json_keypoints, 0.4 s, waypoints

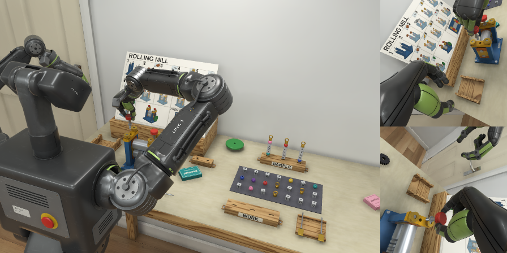R 456 38 223, 30 -7 -95, 25 97 1, 11, tips 15 30 124, 15 66 125, 6 45 63, -10 43 56, -22 42 51. L 454 264 272, 0 0 -100, -71 70 0, 35, tips 15 -22 124, 24 -71 125, 6 -72 125, -10 -40 66, -21 -39 59. Base. Camera -484 -546 821, 81 29 -51, 35 -94 2
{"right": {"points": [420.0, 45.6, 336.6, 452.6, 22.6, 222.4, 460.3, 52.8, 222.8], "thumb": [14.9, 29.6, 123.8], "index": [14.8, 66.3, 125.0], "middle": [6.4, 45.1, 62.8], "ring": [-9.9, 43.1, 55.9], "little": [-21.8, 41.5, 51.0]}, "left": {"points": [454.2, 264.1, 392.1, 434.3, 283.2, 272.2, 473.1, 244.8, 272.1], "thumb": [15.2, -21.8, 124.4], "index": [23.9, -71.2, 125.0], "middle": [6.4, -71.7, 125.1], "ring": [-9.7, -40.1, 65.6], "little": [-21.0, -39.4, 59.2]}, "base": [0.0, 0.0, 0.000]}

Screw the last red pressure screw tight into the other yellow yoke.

{"right": {"points": [419.9, 45.9, 321.0, 453.7, 28.7, 206.7, 458.8, 48.0, 207.1], "thumb": [16.8, 48.9, 117.3], "index": [17.8, 46.4, 118.8], "middle": [6.4, 45.1, 62.7], "ring": [-10.0, 43.3, 55.6], "little": [-21.1, 40.9, 51.0]}, "left": {"points": [454.0, 263.3, 392.3, 434.7, 281.9, 272.2, 473.7, 243.2, 272.5], "thumb": [15.1, -22.0, 124.4], "index": [23.9, -71.6, 125.0], "middle": [6.3, -71.8, 125.1], "ring": [-9.8, -40.1, 65.7], "little": [-20.8, -39.4, 59.3]}, "base": [-0.2, -0.1, 0.000]}
